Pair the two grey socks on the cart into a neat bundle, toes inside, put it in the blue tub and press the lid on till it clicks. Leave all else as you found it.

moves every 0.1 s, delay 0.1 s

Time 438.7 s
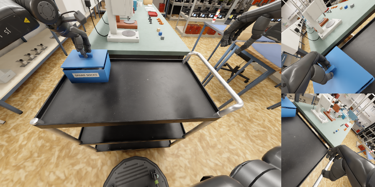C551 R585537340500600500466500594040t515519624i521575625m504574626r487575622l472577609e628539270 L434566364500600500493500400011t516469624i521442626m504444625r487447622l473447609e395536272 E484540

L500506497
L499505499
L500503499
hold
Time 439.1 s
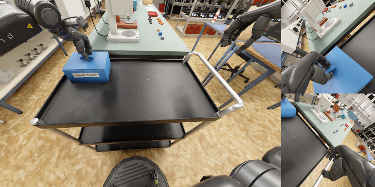C551 R585537340500600500466500594040t515519624i521575625m504574626r487575622l472577609e628539270 L434568364500600500493500400011t516469624i521442625m504444625r487447621l473447609e394537272 E484540

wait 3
L499502499
L499504499
L499508499
L499511498
L499514498
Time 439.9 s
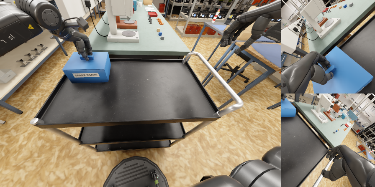C551 R585537340500600500466500594040t515519624i521575625m504574626r487575622l472577609e627539271 L434569365500600501493501400011t516469624i521442625m504444625r487447621l473447609e394537273 E484540

L499517499
L499517499t501484496m500503499r501501500
L499518499
L499517499
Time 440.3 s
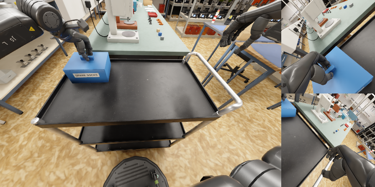C551 R585537340500600500466500594040t515519624i521575625m504574626r487575622l472577609e627539271 L434569365500600502493502400011t516469624i521442625m504444625r487447621l473447609e394538273 E484540

L498515499
L498511499
L498506499
L498500499
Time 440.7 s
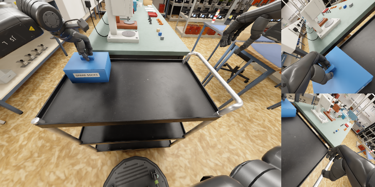C551 R585537340500600500466500594040t515519624i521575625m504574626r487575622l472577609e627539271 L434569365500600501493501400011t516469624i521442625m504444625r488447622l473447609e394537273 E484540

L498495499
L498492499
L499491498
L500491498
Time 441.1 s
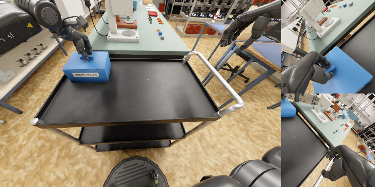C551 R585536340500600499466501594040t515519624i521575625m504574626r487575622l472577609e628539270 L434568364500600499493499400011t516469625i521441625m504443625r488446622l473447609e395536272 E484540

hold
hold
hold
hold
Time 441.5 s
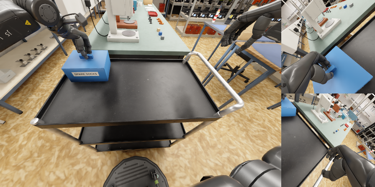C551 R585536340500600500466500594040t515519624i521575625m504574626r487575622l472577609e628539270 L434567364500600500493500400011t516469625i521441625m504443625r488446622l473447609e395536272 E484540

hold
L500499498
L500500498
L499502499
L499503499
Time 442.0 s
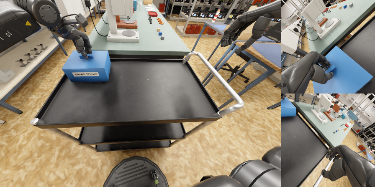C551 R585536340500600500466500594040t515519624i521575625m504574626r487575622l472577609e628539270 L435567364500600500493500400011t516469625i521441625m504443625r488446622l473447609e395536272 E484540

L499502499
L500501498
L500499498
hold
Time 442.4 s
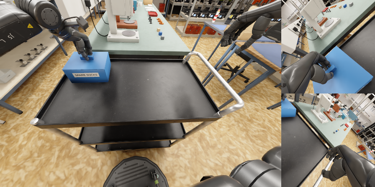C551 R585536340500600500466500594040t515519624i521575625m504574626r487575622l472577609e628539270 L435569364500600500493500400011t516469625i521441625m504443625r488446622l473447609e395537272 E484540

hold
L499500499t500488496i499507498r500502499
Lt500496499i500502499m500501499r500501500
Lt500501500i500499500m500499500r500499500l500499500
Lt500501500i500499500m500498500r500498500l500498500
Lt500502500i500498500m500498500r500498500l500497500
Lt500502500i500498500m500497500r500497500l500497500
Lt500505500i500494500m500493500r500493500l500493500
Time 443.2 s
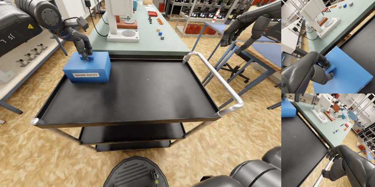C551 R585537340500600500466500594040t515519624i521575625m504574626r487575622l472577609e628539270 L434569364500600500493500400016t516471625i521439626m504441625r488444622l473444609e395537272 E484540

Lt500509500i500490500m500488500r501490499l500485500
Lt499512500i500486500m500484500r500485499l499482500
Lt499508500l500488500
Lr499488500l500490500
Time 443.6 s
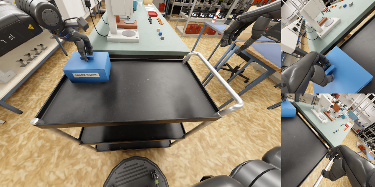C551 R585537340500600500466500594040t515519624i521575625m504574626r487575622l472577609e628539270 L434569364500600500493500400039t515481625i521427626m504427625r488431621l472428610e395537272 E484540

hold
Lr500496500
hold
hold
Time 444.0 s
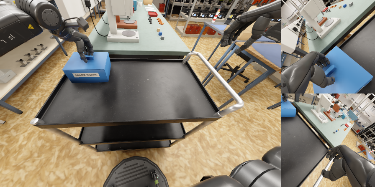C551 R585537340500600500466500594040t515519624i521575625m504574626r487575622l472577609e628539270 L434569364500600500493500400045t515483625i521423626m504423625r488423621l472421610e394537272 E484540

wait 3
L499498499
L499494499
L500489498
L500481498
L500475497
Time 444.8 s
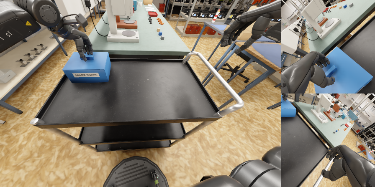C551 R585537340500600500466500594040t515519624i521575625m504574626r487575622l472577609e628539270 L434565364500600500493500400045t515483625i521423626m504423625r488423621l472421610e395535272 E484540

L501471491
L503470483
L506470473
L508470466
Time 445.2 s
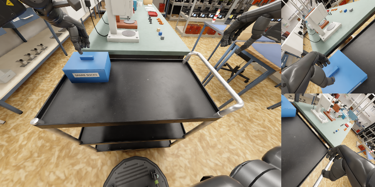C551 R585537340500600500466500594040t515519624i521575625m504574626r487575622l472577609e628539270 L436553358500600500493500400045t515483625i521423626m504423625r488423621l472421610e394529270 E484540

L509472464
L508474466
L506480473
L504486482
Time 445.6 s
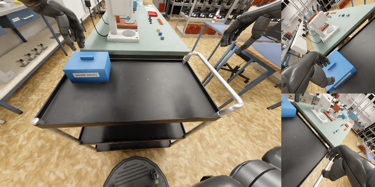C551 R585537340500600500466500594040t515519624i521575625m504574626r487575622l472577609e628539270 L440542344500600500493500400045t515483625i521423626m504423625r488423621l472421610e390524264 E484540

L501494491
L500497496
hold
hold
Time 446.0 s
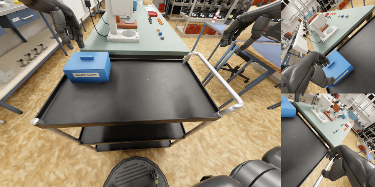C551 R585537340500600499466500594040t515519624i521575625m504574626r487575622l472577609e628539270 L440541342500600500493500400045t515483625i521423626m504423625r488423621l472421610e390523263 E484540

hold
hold
hold
hold
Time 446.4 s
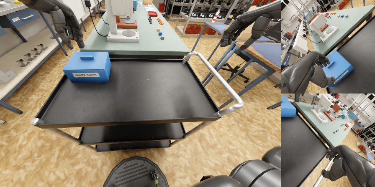C551 R585537340500600500466500594040t515519624i521575625m504574626r487575622l472577609e628539270 L440541342500600500493500400045t515483625i521423626m504423625r488423621l472421610e390523263 E484540

hold
hold
hold
hold
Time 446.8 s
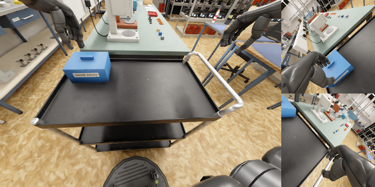C551 R585537340500600500466500594040t515519624i521575625m504574626r487575622l472577609e628539270 L440541342500600500493500400045t515483625i521423626m504423625r488423621l472421610e390523263 E484540

done
